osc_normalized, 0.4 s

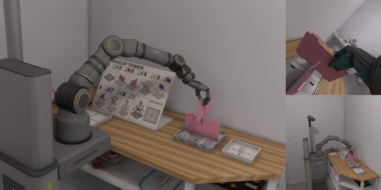R 550 -319 190, 6 -19 -98, 8 -98 19, 0, tips 13 36 104, 18 46 105, 4 46 105. Base. Camera -763 -842 736, 79 51 -36, 56 -83 6

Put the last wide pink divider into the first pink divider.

[-0.020, 0.006, -0.204, 0.000, 0.000, 0.000, 0.99, 0.000, 0.000, 0.000, 0.000, 0.000, 0.000, 0.000, 0.000, 0.000, 0.000, 0.000, 0.000]
